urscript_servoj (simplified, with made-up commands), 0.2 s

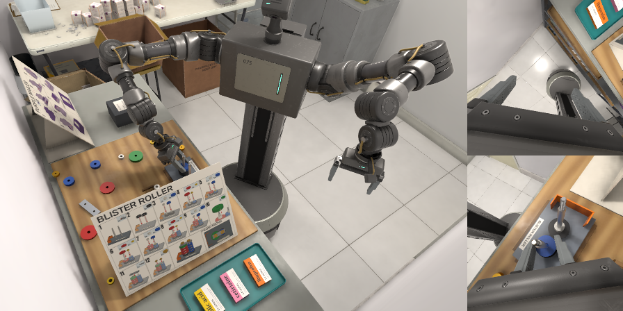R joints 98 46 -121 112 -36 17 -124, 458 -182 67, -11 56 -82, 98 19 0, 37. L joints -30 140 32 104 -69 38 138, 479 415 316, 0 0 -100, 0 -100 0, 110. Torso joints 738. Base. Camera 1188 245 1090, -63 -19 -75, -37 93 8
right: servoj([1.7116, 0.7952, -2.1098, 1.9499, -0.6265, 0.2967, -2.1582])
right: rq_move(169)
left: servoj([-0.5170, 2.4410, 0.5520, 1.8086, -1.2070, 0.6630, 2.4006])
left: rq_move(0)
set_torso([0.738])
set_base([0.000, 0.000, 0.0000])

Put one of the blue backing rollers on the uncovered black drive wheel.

right: servoj([1.6961, 0.7927, -2.1204, 1.9431, -0.6130, 0.2846, -2.1710])
right: rq_move(255)
left: servoj([-0.5121, 2.4443, 0.5515, 1.8041, -1.2117, 0.6708, 2.3960])
set_torso([0.735])
